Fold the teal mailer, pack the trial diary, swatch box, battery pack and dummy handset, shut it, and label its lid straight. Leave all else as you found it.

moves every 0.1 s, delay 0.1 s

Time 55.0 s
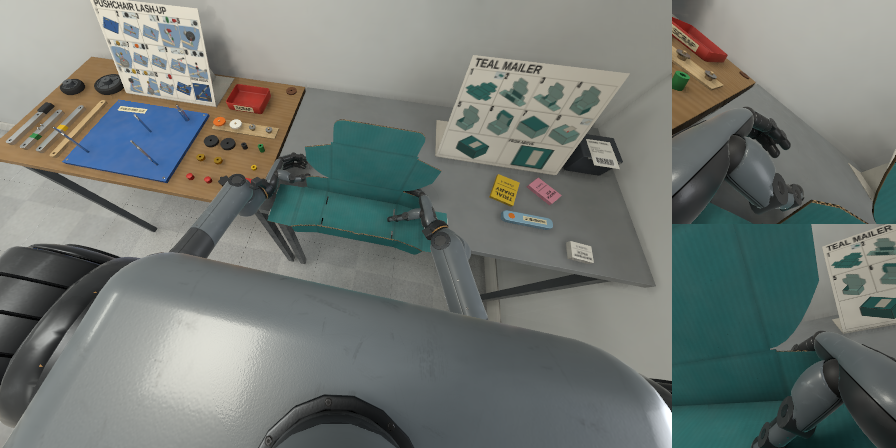C566 R548658344429554546540476589096t518487622i528598626m506603625r483597621e568618214 L474653371596520520520500402047t517485623i526421625m506421624r485421621e408613260 E512566

Rt499509502i500497500m500497500 L513503470500511501500
Rt499515503i500495501m500496500 L522503479499517500500t500502500
Rt499515502i500495500m500496500 L529502489499519500500t500502501
Rt499510502i500494499m500492500r500498500 L532502495499519500500e501500527
Rt499491499i501513497m500503500r499506500 L532502498500519500500t501502501
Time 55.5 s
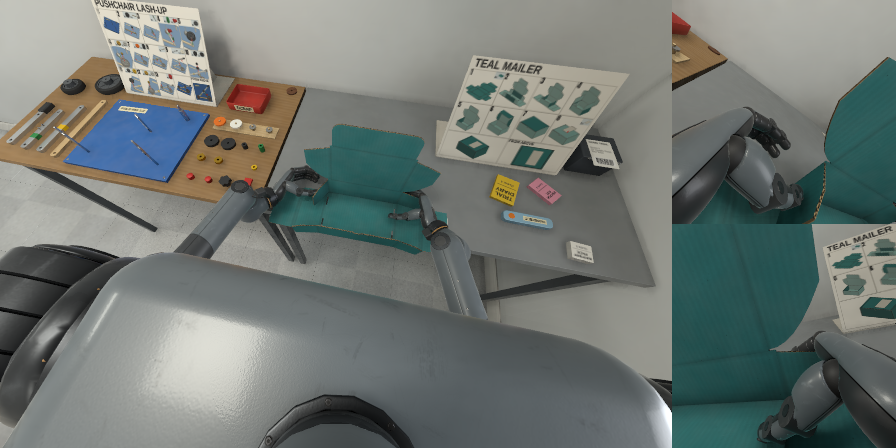C566 R548658344430554546539476589075t517502625i527589628m506599625r483597621e568619214 L484653358598521496496500400047t516485624i526421625m506421624r485421621e407612257 E512566

R492514498t500486498i502519495m500508499r499507500 L524502500500514500500
Rt499485497i502519495m500511499r499507500 L512501501
Rt499490497i501511496m500507499 L502501501499501501500
Rt498492497m500504499
Ri500502499 L500501502500500500500t500500499
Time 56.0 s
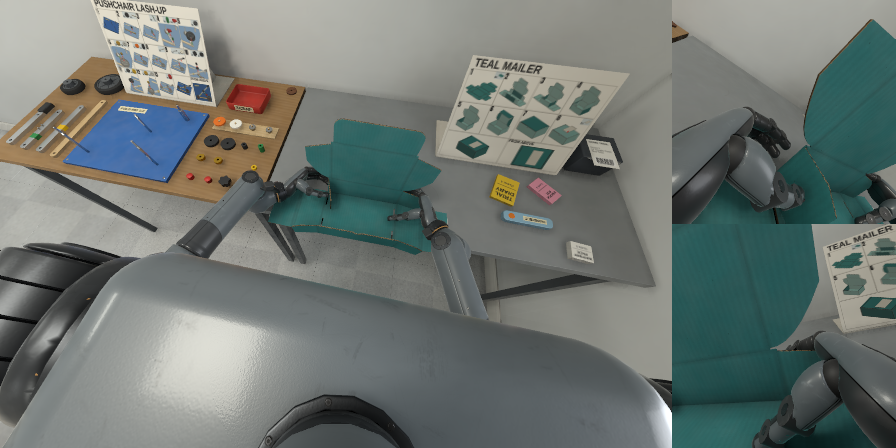C566 R548658344429554546539476589096t519489623i530610622m506607624r482604621e568618214 L492653356596521480479500402049t517486624i526421625m506421624r485421621e409612266 E512566

Rt497495498i500497501
Ri499494503m500499501 Li500501500r500501500
Rt497497499i499494503m500498501 L505502503t500494500i499506500m500506500r501507500
Rt496499499 L513501502t500488500i499512500m500511500r501512500
Ri500497501m500498500 L517501502500501500500t500488500i499512500m500512500r501513499
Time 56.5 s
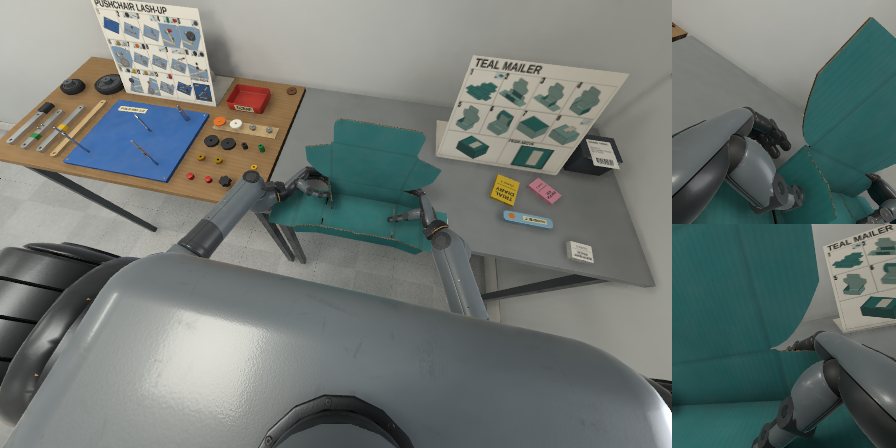C566 R548658344429554546539476589096t518486622i529605624m506607624r482604621e569618214 L493653356596521480479500402044t517485623i526425625m506424624r485425622e409613266 E512566

Rt496500499m500498500 L517501504t500493500m500510500r501506499
Rt496501499m500498500 L515501505t501497499i500500499m500498500
Rt496503500 L514501505r500499500
Rt496505501 L510502504t501493499i500504499m500501499r500504500
Rt496507502 Lt501492499r500505500
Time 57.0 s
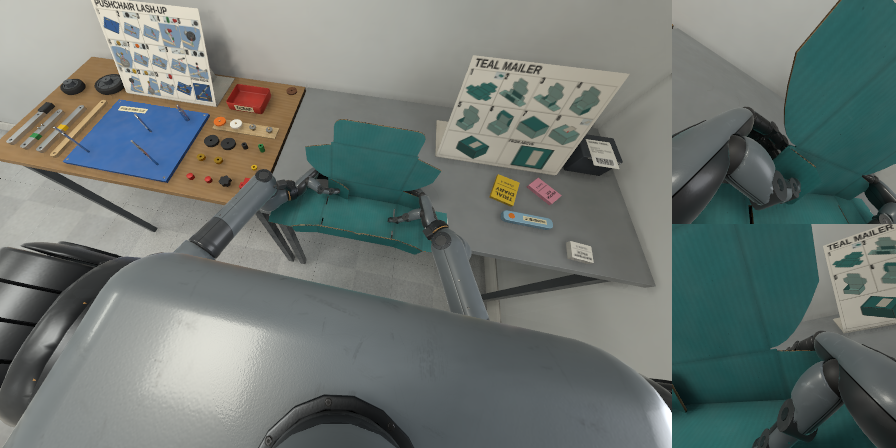C566 R548658344429554545539476589096t518486621i529604624m506605624r482604621e569618214 L501653357595521479478500402029t517477623i525432624m506430624r486434621e413614269 E512566

Rt496508502 Lt500492499i500506499
Rt496509502 Lt500493499m500502500r500502500
Rt496509502 Lt500493499i500503500m500502500r500502500
Lt501493499i500503500m500503500
Rt497504501 Lt501492498i500504500m500503500r500502500
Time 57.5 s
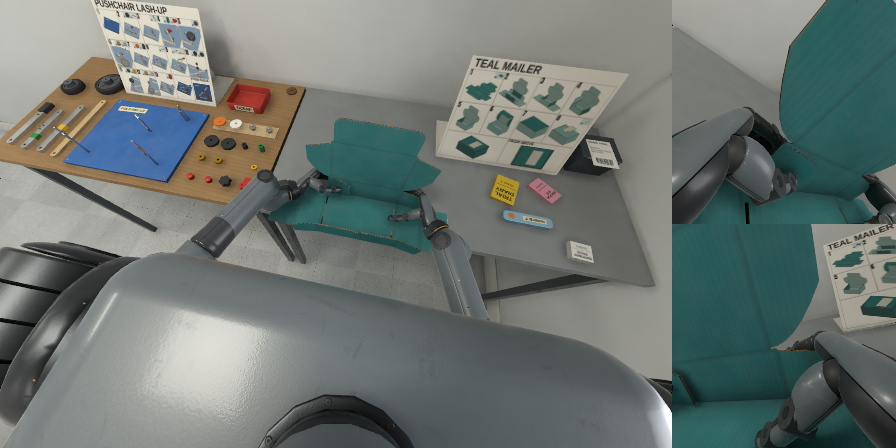C566 R548658344429554545539476589094t517494623i529604624m506605624r482604621e569618214 L501653357595521479478500402015t517469622i525440623m506436624r486439621e413614269 E512566

Rt496501500 Lt501491498i500505499m500504500r500503500
Rt496499499 Lt501490497i500505499m500504499r500503500
Lt501490497i500505499m500504499r500503500
Lt499505502i501492502m500497501r500495500
Rt497499499i500500499 Lt499507503i501490502
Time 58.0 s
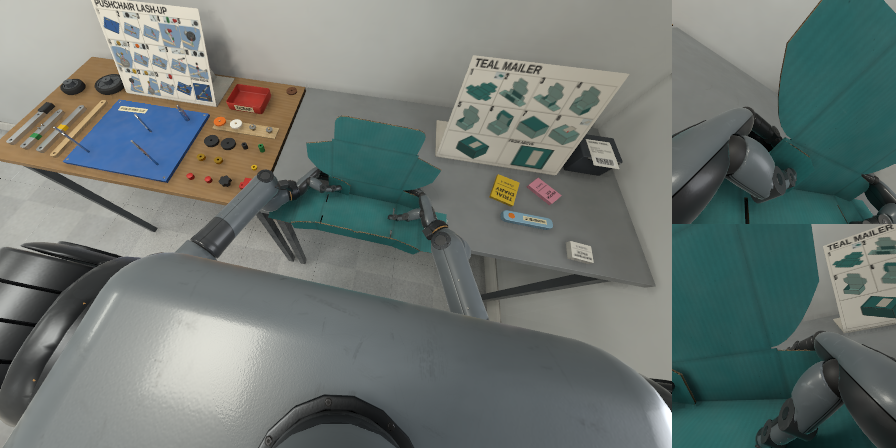C566 R548658344429554546539476589092t517495623i529604624m506605624r482604621e569618214 L501653357595521479478500402006t517465622i524444623m506442623r487443621e413614269 E512566

Lr500495500
Lt500504501i500498500
Ri500496502 Lt500501500i500502500
Ri500499502
Ri500500501 Lt500499500
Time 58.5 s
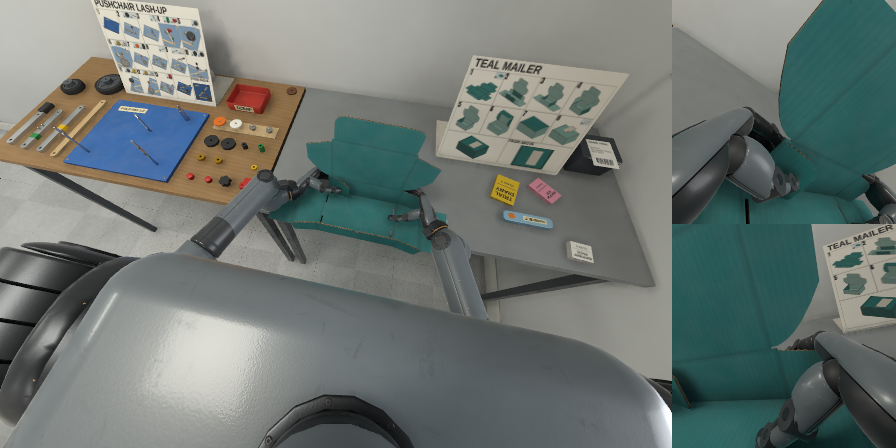C566 R548658344429554546539476589093t517494623i529603624m506605624r482604621e569618214 L501653357595521479478500402020t516473624i525436625m506437624r486437621e413614269 E512566

Ri500501500 Lt500498500
Ri500501500 Lt500497499
hold
Rm500500501 Lt501497499
Rt498500500
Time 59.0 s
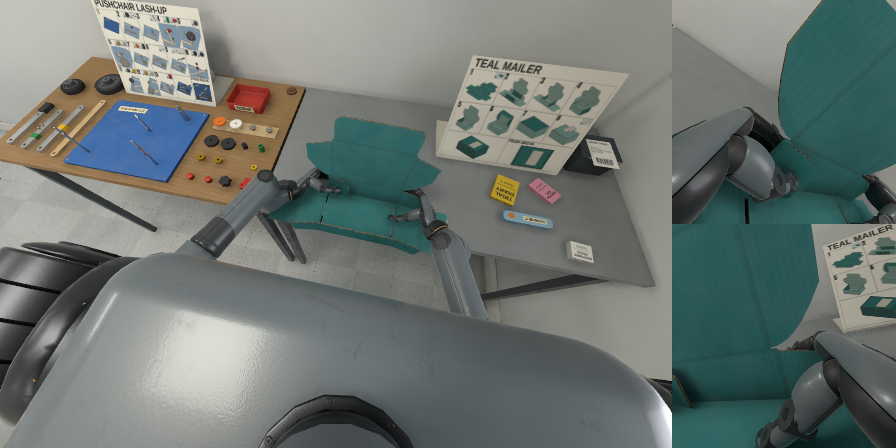C566 R548658344429554546539476589093t517494623i529604624m506605624r482604621e568618214 L501653357595521479478500402018t516471624i525437625m506437624r486437621e413614269 E512566

Lt501497499
Rm500499500
hold
Lt500497500
hold
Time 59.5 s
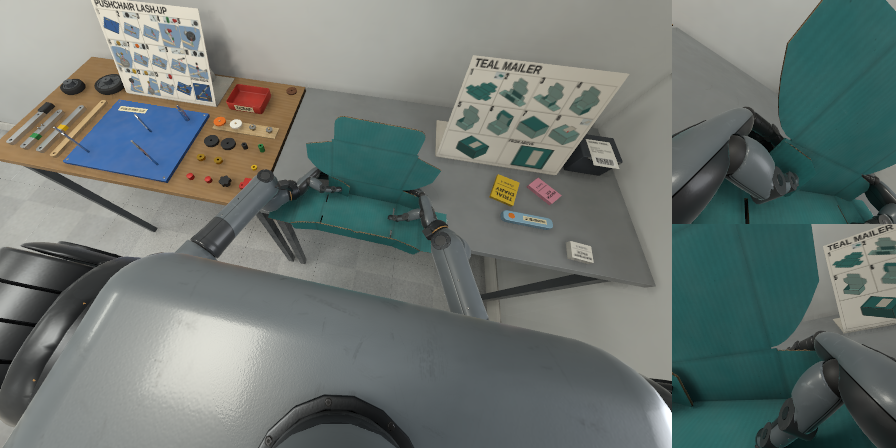C566 R548658344429554546539476589093t517495623i529604624m506604625r482604621e568618214 L501653357595521479478500402016t517470623i525437625m506437624r486437621e413614269 E512566

Rm500500499
hold
Ri500499500m500501499
hold
Rm500501500 Lt500499500
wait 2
Ri500499500 L493501500t501503499i500497500m500497500r500497500
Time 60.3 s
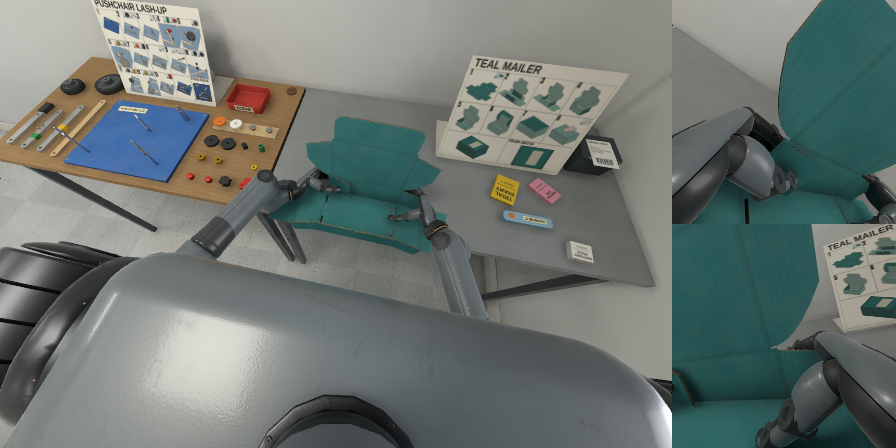C566 R548658344429554546539476589093t517495623i529604624m506605624r482604621e569618214 L501653357596521479478500402015t517469624i525437625m506437624r486437621e413614269 E512566

Ri500498501 L484501499t501510499i501491500m500491500r499491500
Rt498500500i500497501 L476502501500498500500t500517499i501486500m500486500r499486500
Ri500496501m500500501 L471502504500497500500t500519499i501488500m500487500
Ri500496501 L465501506499493500500t500510500r499492500e487495487
Ri500497501 L463501507499490500500t500502501e488495484
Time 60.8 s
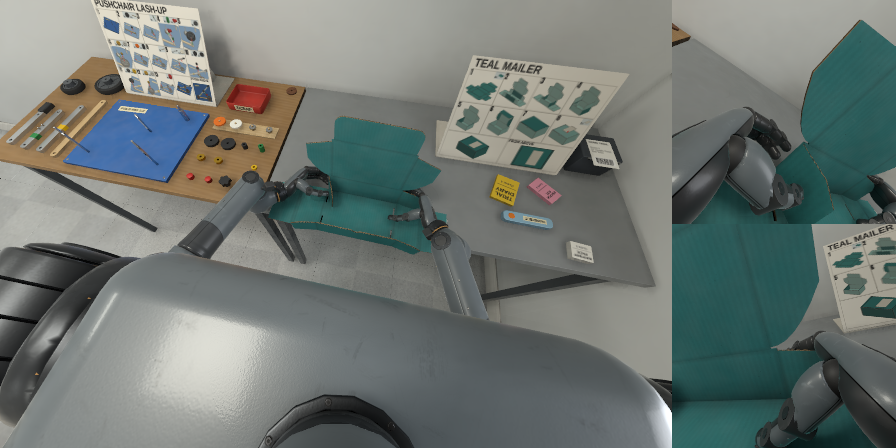C566 R548658344429554546539476589091t518495623i528600625m506605625r482604621e569618214 L490653357596521482482501402048t517487623i526423625m506423624r485423621e410613265 E512566

Rm500499500 L475502505500493500500t499497501e494497488
Ri500497501 L491501503500497500500
Ri500498500
L502502502
hold
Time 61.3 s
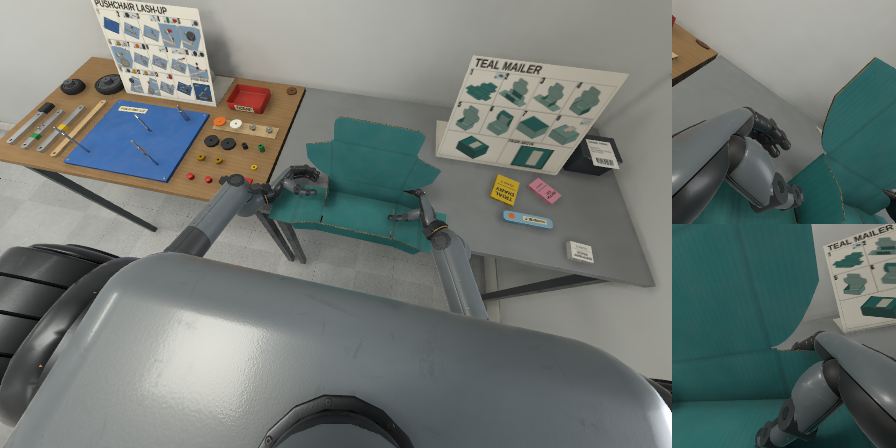C566 R548658344429554546539476589089t517495623i528597626m506605625r482604621e569618214 L481653359597521491491500400048t516486624i526422625m506421624r485421621e406611261 E512566

Ri500499500
Ri500499500 L501502503
Rm500500499 L501503504
L501503504
hold
Ri500499501
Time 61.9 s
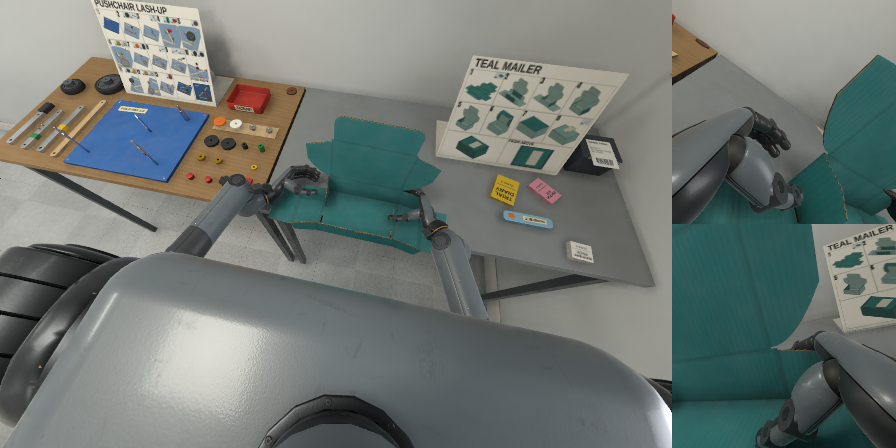C566 R548658344429554546539476589089t518495623i528596626m506604624r482604621e569618214 L481653359597521491491500400048t516485624i526422625m506421624r485421621e407612261 E512566

Ri500498501
Ri500497501
hold
Rt499499500i500499500m500501501
hold
hold
hold
Rm500499500
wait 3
Ri500501500 Lt499510500i501490500m500490500r499490500
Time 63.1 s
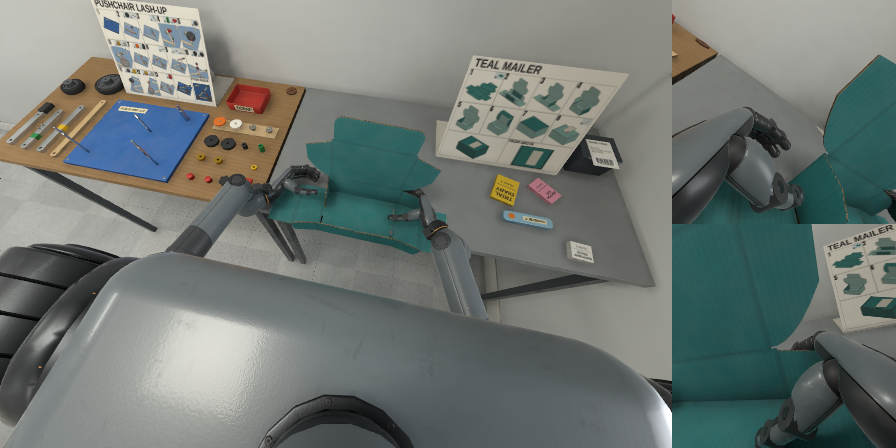C566 R548658344429554546539476589088t518495623i528595626m506605625r482604621e569618214 L481653359597521491491500400048t516485624i526422625m506421624r485421621e407612261 E512566

Lt498515501i501493501m500485501r499485500
Lt498516500i501493501m500485501r499485500
Lt498515498i500495500m500485499r499490500
Rm500500499 Lt498513497i501494500m500487499r499493500
Ri500500499 Lt499509498i501495500m500490499r499494500
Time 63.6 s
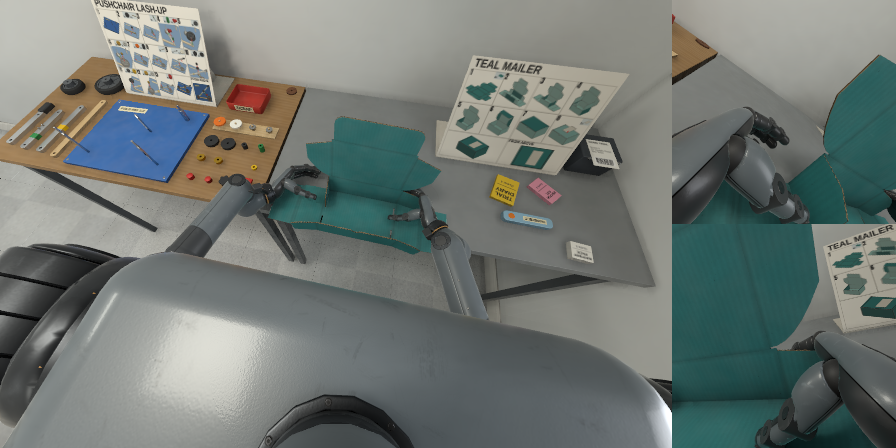C566 R548658344429554546539476589089t518495623i528597626m506605625r482604621e569618214 L481653359597521491491500400083t514505623i527411626m506400625r483403621e407612261 E512566

Li500496500m500495500r499494500
Rt498499499i500499500 Li500496500r500495500
R492514498i500500501 Li500496500r500495500
Ri500499501 Li500496500
Rm500500501 Li500495499
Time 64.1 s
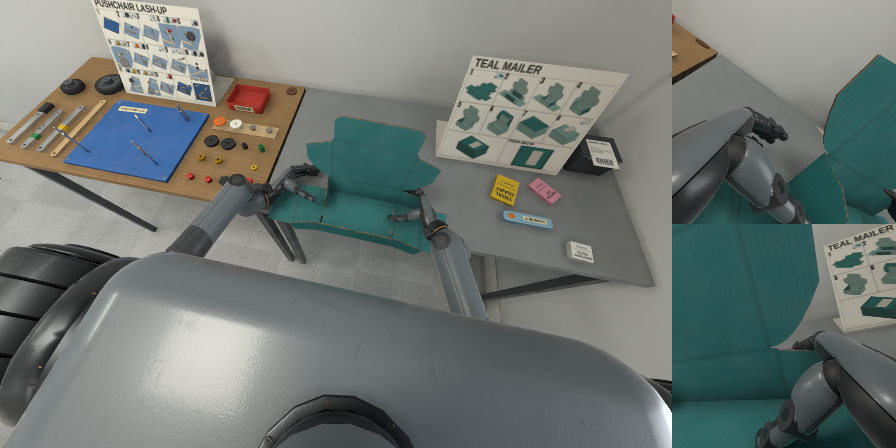C566 R548658344429554546539476589090t518494623i528597626m506605624r482604621e569618214 L482653359597521491491500400096t513512622i528403626m506393625r482393621e407612261 E512566

Rt498500500i500498500 Li501494499
Li501494498
hold
Ri500498501 Li500497499
Ri500497501 L501502501505500504500i500499500
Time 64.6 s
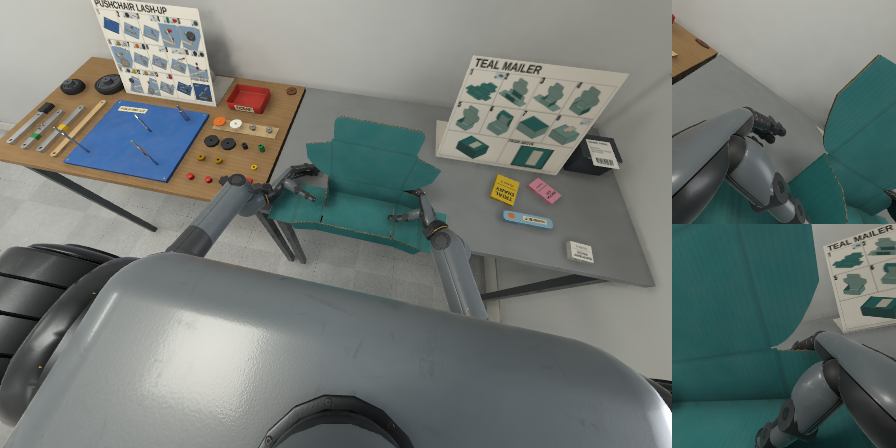C566 R548658344429554546539476589089t518495623i528596626m506605625r482604621e568618214 L481653359597521491491500400096t513512622i529395624m506393625r482393621e407612261 E512566

Ri500498500 L502503499512501508500
Ri500500499 L502504497515501511500i500500501
Ri500501500 L502505497515501511500
Ri500502500 L507505497514501510500
L513505496512500508500
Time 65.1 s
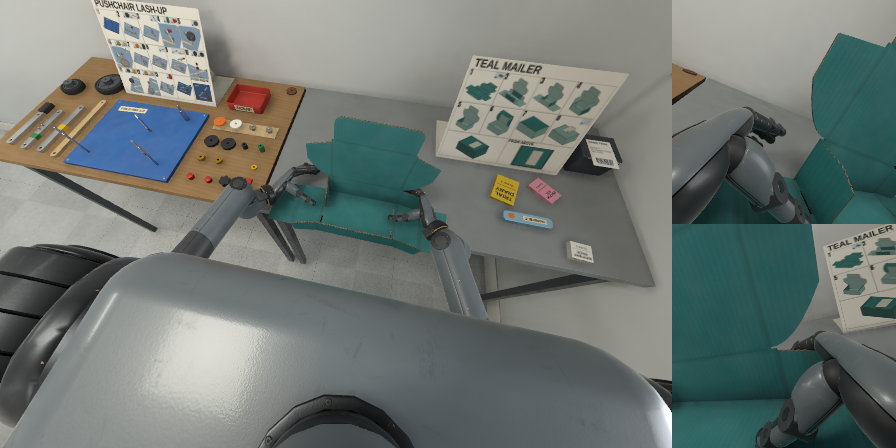C566 R548658344429554546539476589089t517495623i528596626m506605625r482604621e568618214 L482655358593538497488522403096t513512622i529395624m506393625r482393621e408613258 E512566

Ri500499500 L518505495507500505500
L522505495
Rm500500499 L525506496
Rt499499500i500498501 L526507497500500500500t498501499
L521505498t500494502
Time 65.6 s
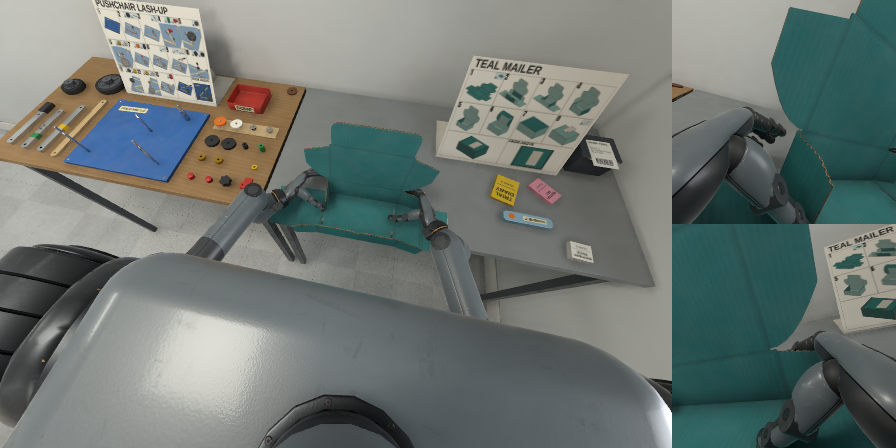C566 R548658344430554546539475589089t516495623i528596626m506605624r482604621e569619214 L492657355590544500485529406096t512520619i529396624m506393625r482393621e411614256 E512566

Rt500497500i500499500 L515505499t502485506
R494516499t501496499i500500499 L514505500
Ri500502499
hold
R494515499t500500501m500500501
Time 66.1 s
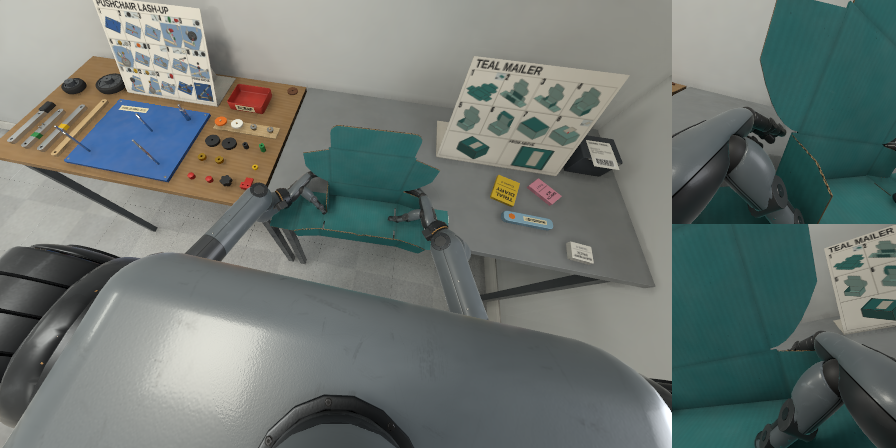C566 R548658344430554546539475588092t517491622i528596626m506605624r482604621e569618214 L494657354589546497483528406096t510524616i529396624m506393625r482393621e411614258 E512566

Rt500498501
Ri500499500 L509503501
L505500501e505503492
Ri500498500 L502497499502495497500
R494515500i500498501 L499497496503492496500
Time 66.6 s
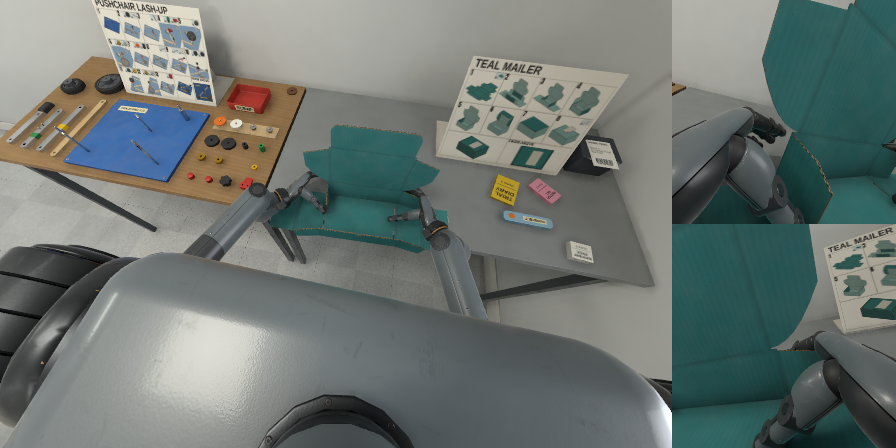C566 R548658344430554546539475589094t518490623i528596626m506605625r482604621e569618214 L493656353589545498483528406096t511522617i529396624m506393625r482393621e410613258 E512566

Rt498499499 L499499493504490495500t503487505
R493514499i500498501 L503500491504489495500
Rt497499500 L510502491503490496500
L519503495
Rt497500500i500499500 L520503499
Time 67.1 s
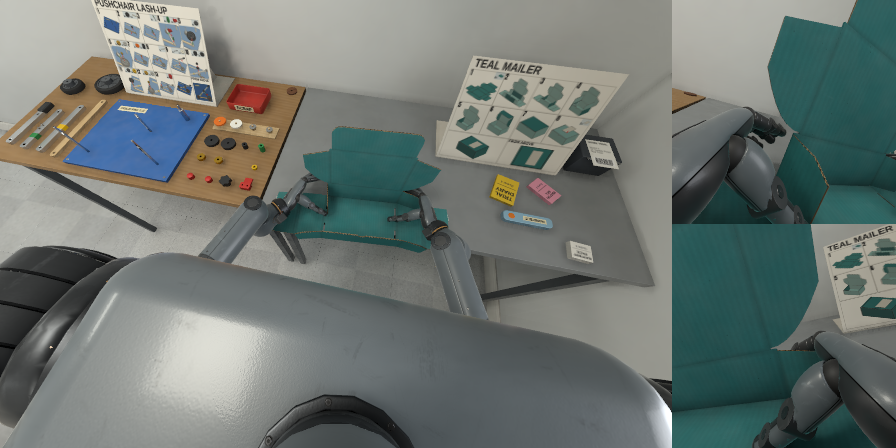C566 R548658344429554546539476589094t518489622i528594627m506605625r482604621e569618214 L492654349590541512497534406096t512513621i529396624m506393625r482393621e412614247 E512566

Ri500500499
Rt496501499i500501499 Lt500499501
L500501502500499499500
Rt496502499i500501500m500500499
Rt496504501
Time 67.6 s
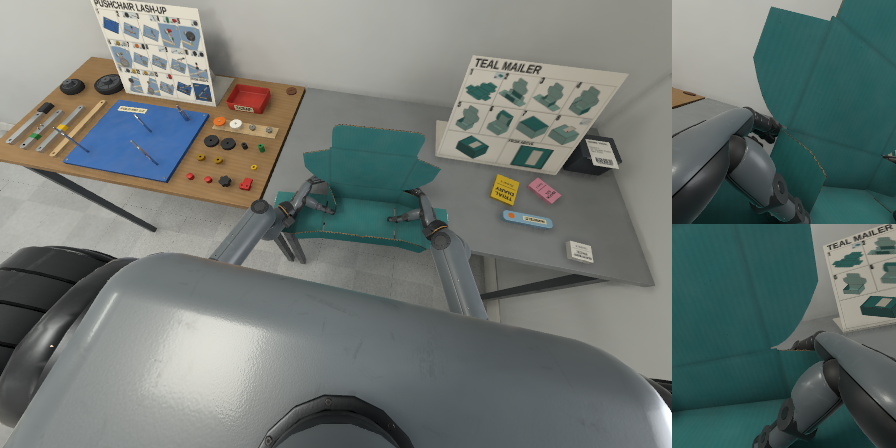C566 R548658344429554546539476589095t518488621i528595626m506605625r482604621e568619214 L495654349591540514500534406096t513509623i529396624m506393625r482393621e416616245 E512566

Rt496505502i500499501
Rt496507502i500498501 L500503502
Rt496507501 L500506499500499500500
Ri500497500 L500508497500498500500
Rt496503500i500499500m500500501 L501511497
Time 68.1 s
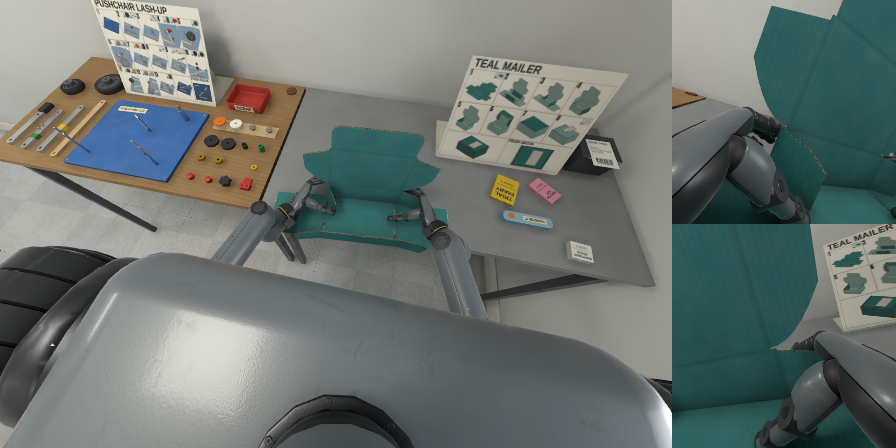C566 R548658344429554546539476589090t518493623i528594626m506605624r482604621e568618214 L495655348591539515501535406096t514507623i529396624m506393625r482393621e417616244 E512566

Ri500499501 L501514499
Ri500498501 L502515501
Rt498501500i500499500 L503514501
Ri500501499 L504513501
Ri500503499
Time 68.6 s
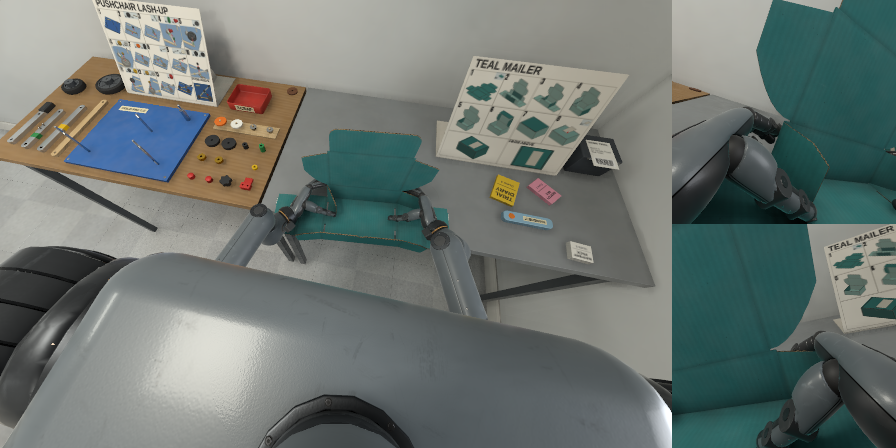C566 R548658344429554546539476589089t516494623i528593627m506605625r482604621e569619214 L495659348591539515501534406093t523504625i529396624m506393625r482393621e420617243 E512566

Rt499500500
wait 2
Rt499500500
hold
Rt500500499
Rm500500499
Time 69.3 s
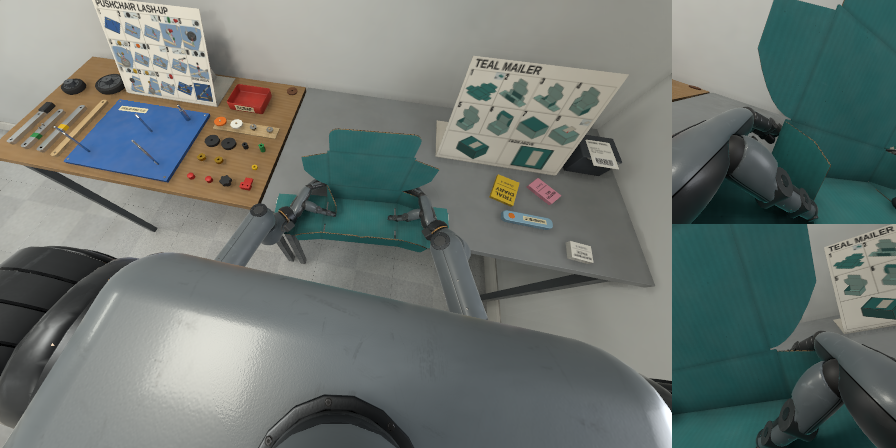C566 R548658344430554546539475589090t516494623i528596626m506605625r482604621e569619214 L495659348591539514501533406093t524504625i529396624m506393625r482393621e420617243 E512566

Rt500501500
Rt500500501i500499500
hold
Ri500501500
R495514499t500499500i500501500
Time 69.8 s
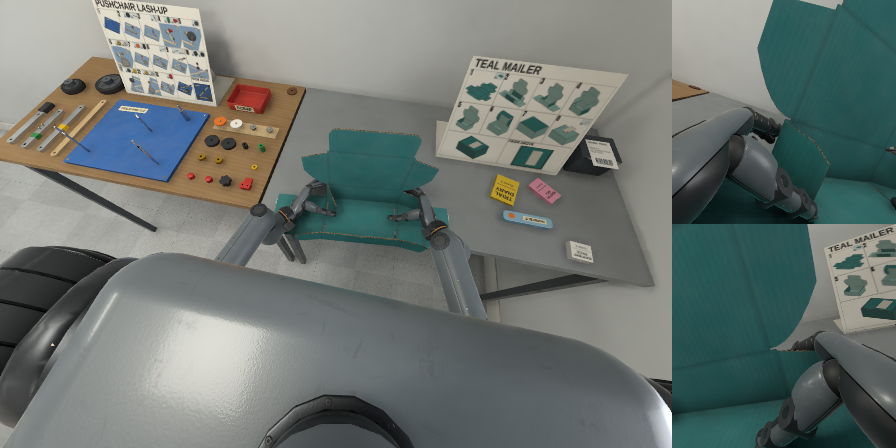C566 R548658344430554546539475589089t517495623i528595626m506605624r482604621e569619214 L495659348591539514501533406093t524504625i529396624m506393625r482393621e420617243 E512566

R496512499498500507500m500500501 L505508502
R497511499498501507500t501499499i500498500 L505508504502501501500
R497511498499502507500t500499499 L506508506502502501500
R498511498499503507500t500496500i500499500 L506507507503502501500
R499511498499503507500t500495500 L506507507503502502500
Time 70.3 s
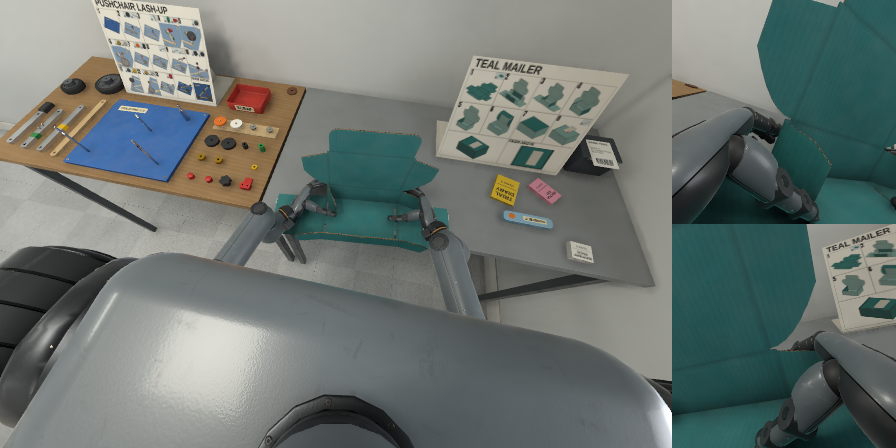C566 R548658343430554547541475588089t517494623i528595626m506605625r482604621e566619213 L495659348592538512499532405095t525506624i529396624m506393625r482393621e420617245 E512566

R498511498499503506500 L506507508503502502500
R497509499499503505500t498497499i500499501 L505507508503502501500
R496507499499503503500i500498501 L504507507503502501500
R497506499500503502500t495496498 L503506507503502501500
R498507499500502502500e501499497 L502506506503501501500
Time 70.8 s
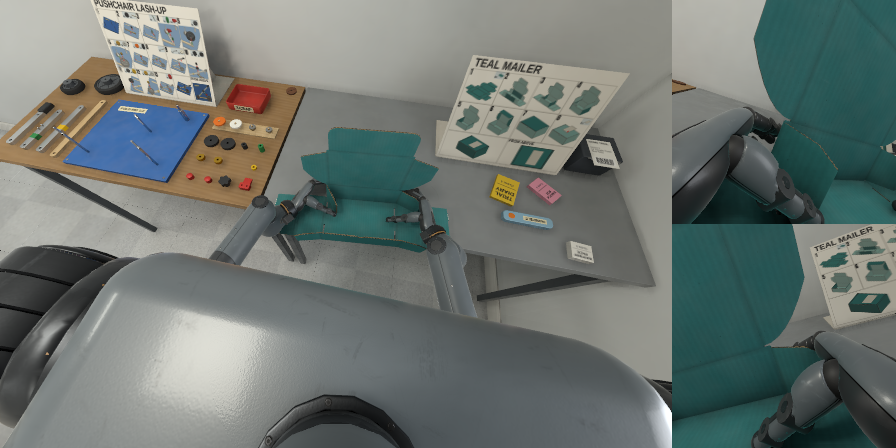C566 R548659342431551551547478586092t520491623i528595626m506605625r482604621e561619211 L497659350592539506493532406096t526514622i529396624m506393625r482393621e419617249 E512566

R498507500t495496499i500500499e504499498
Rt495496499e503499499
Rt494496498i500501500
Ri500502500
Rt494496498i500501500
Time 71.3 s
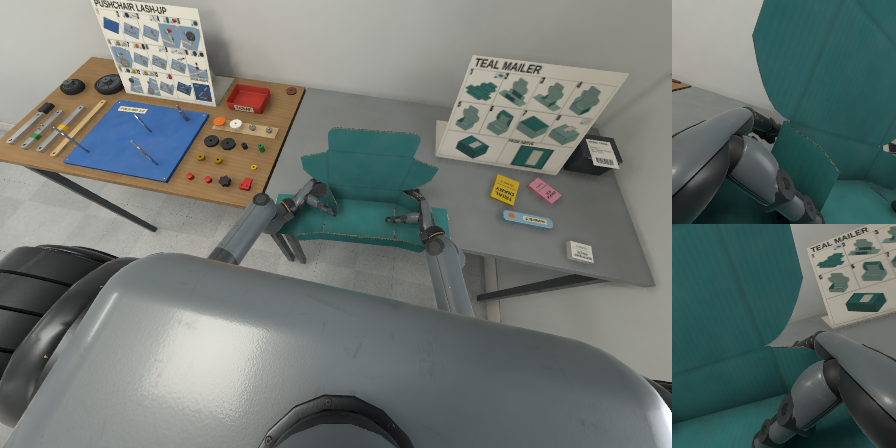C566 R548659342431550552549479585093t519490623i528595626m506605625r482604621e561619211 L497659351592539505491532406096t526515621i529396624m506393625r482393621e419618251 E512566

Rt494496498i500499501
Rt493496498i500498501
Ri500498500
Rt493497498i500500499
Rt493498498i500502499 L500502502
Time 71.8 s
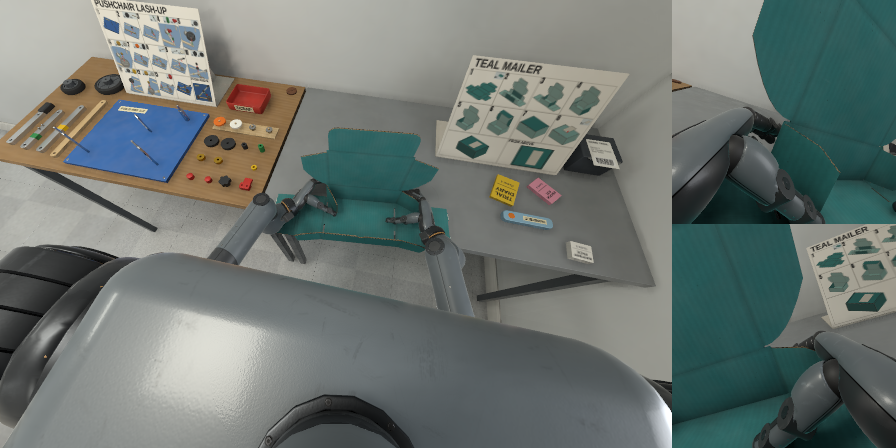C566 R548659342431550552549479585093t518490622i528595627m506605625r482605621e560619211 L497659351592539505492532406096t526515621i529396624m506393625r482393621e419618251 E512566

Rt493499498i500503499 L499497500
Rt493500499i500501500 L497493500503502502500
Rt493502500 L494492499502505503500e484493506
Rt493504501i500498501 L491494499500509505500e478490514
Rt493506501 L489497501499513507500e477489521
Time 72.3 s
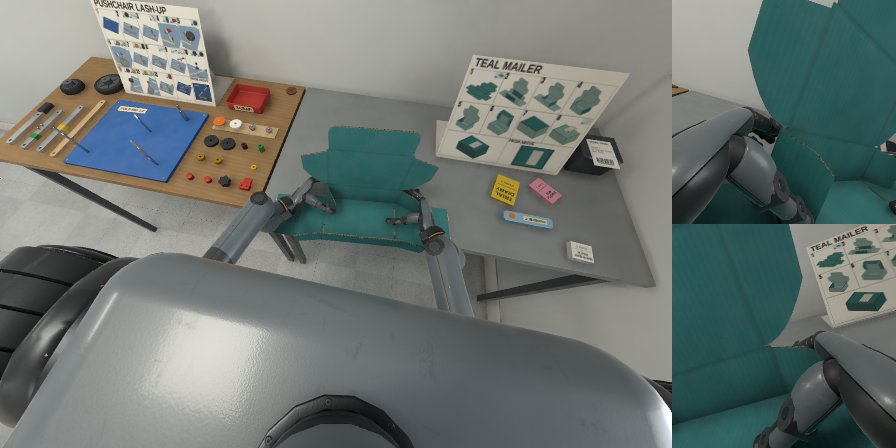C566 R548659342431550552549479585096t518489621i528597625m506605625r482605621e560619210 L496657350591541502488533406096t515509623i529396624m506393625r482393621e414616251 E512566

Rt493506501i500497501 L489499502498515508500
Ri500498500 L488500502497516508500
Ri500499500 L490502499498513507500
L493504495501507503500
L497504494
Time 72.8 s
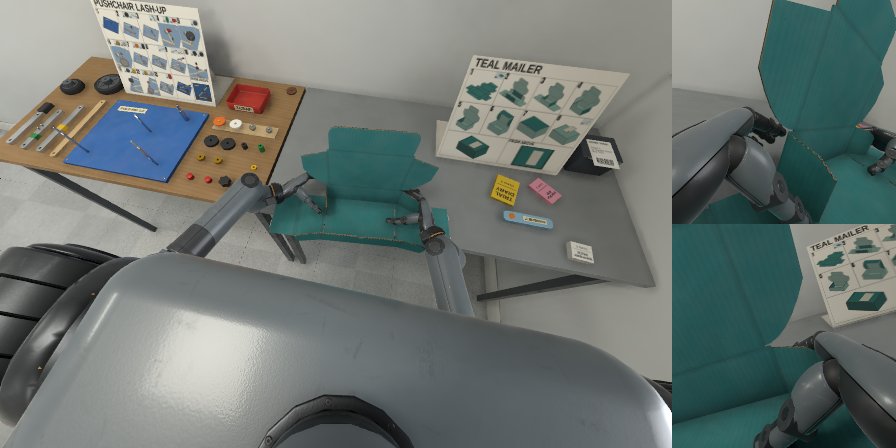C566 R548659342431550552549480585093t518490622i528595626m506605625r482605621e560619210 L490656348583552479461527412096t514509623i529396624m506393625r482393621e404610262 E512566

hold
R499507500t492505500
hold
hold
hold
hold
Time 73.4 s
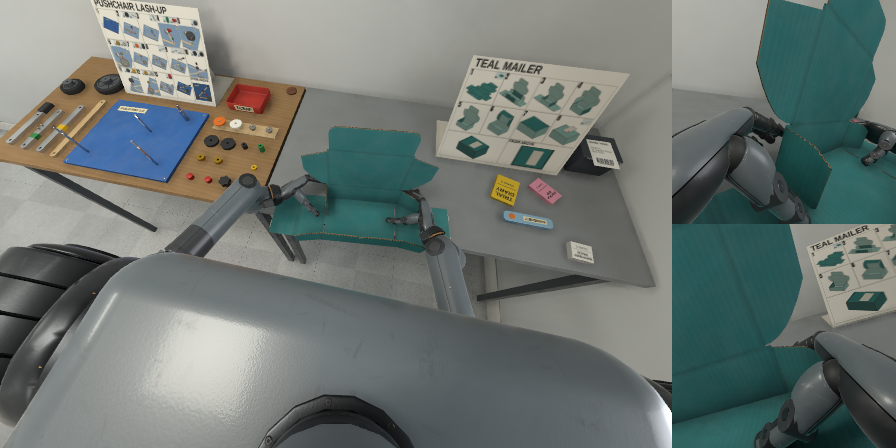C566 R548659342431550552549480585092t518492622i528596626m506605625r482605621e560619210 L489657347582553478459528413096t514509623i529396624m506393625r482393621e404610261 E512566

L500501500
Rr500498501
hold
hold
Ri500501500
Rr500498500
Rt492503500
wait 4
Ri500500499
hold
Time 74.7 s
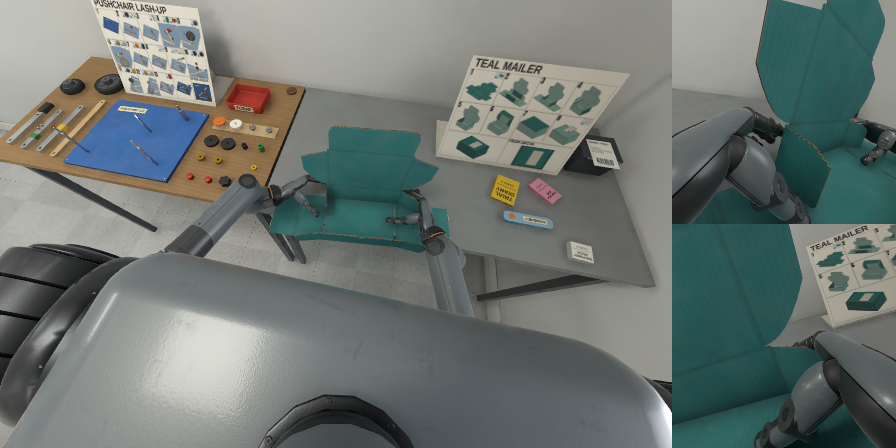C566 R548659342431550552549480585093t517492623i528597626m506605625r482604621e560619210 L489657346582553478459528413096t514509623i529396624m506393625r482393621e404610261 E512566

Ri500501500
Rt491504499i500498501
Ri500496502 L501504501
Ri500497501 L501508501
Ri500499500 L501512501
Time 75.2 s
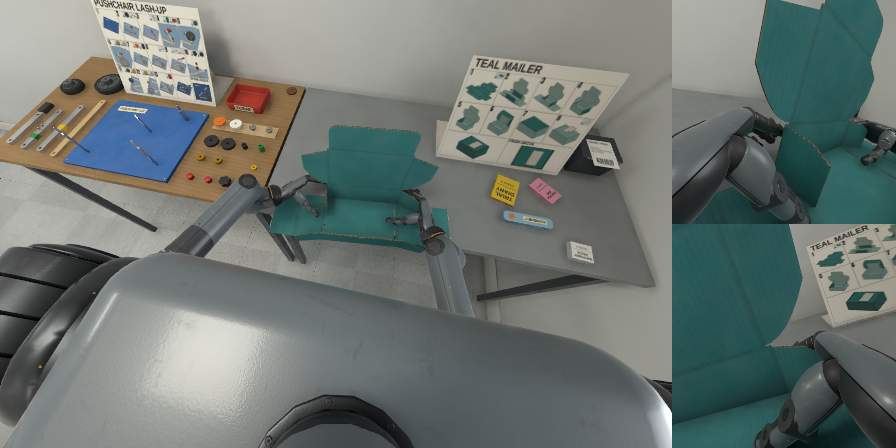C566 R548659342431550552549480585092t517492622i528596626m506605625r482605621e560619210 L489657347582553478459528413096t514509623i529396624m506393625r482393621e405610261 E512566

Rt492503500i500500499 L501515500
R500504501i500504498e504500499 L502514498
R500500502i501507498e504500499
R504497504i501509497e506500500 L504510497
R508495506i501509497r500501500e508500502
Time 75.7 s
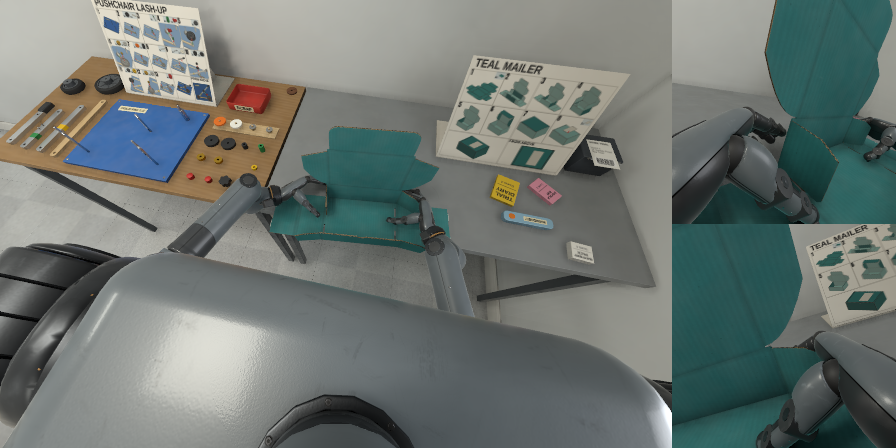C566 R548658342431550552549480585091t515493622i528595627m506605625r482604621e561619210 L488660347582553476458526413096t523508624i529396624m506393625r482393621e405611263 E512566

R512496507501501499500t498501500i501509497e510500504
R515497507t503498501i501509497e511499505
R511498505t506495501i501508497 Li500497499
R505499503t506495500i501505498 Li500496498
R501501501i500501500 Li500496498
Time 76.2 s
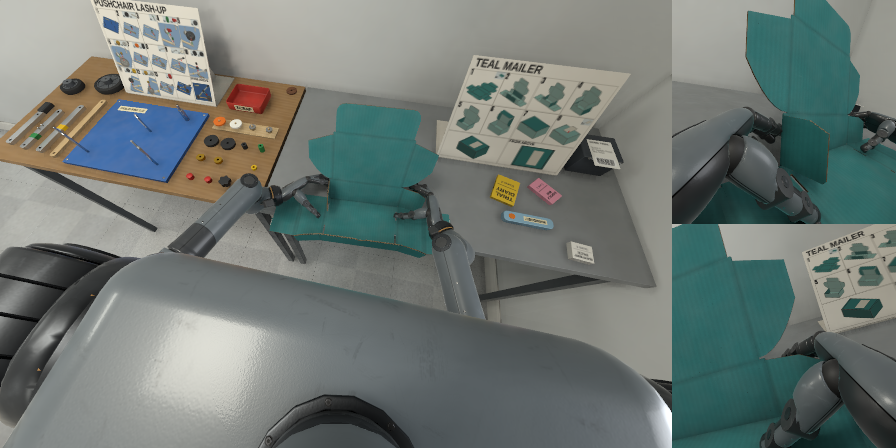C566 R553656344431550553549479584095t513492623i529603624m506605625r482604621e565619212 L488660347581553476458525413096t525509623i529395624m506393625r482393621e405611263 E512566

hold
Li500496499
Li500495498
hold
R499501500
